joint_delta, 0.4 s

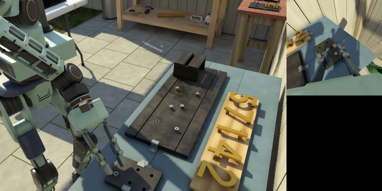R joints 56 60 48 129 18 -51 128, 587 -116 55, 76 -16 -63, -20 -98 0, 32. Torso joints 426. Base. Camera 940 -419 633, -51 62 -60, 78 63 0

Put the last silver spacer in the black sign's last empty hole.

R498504497498498497500500 B500500500
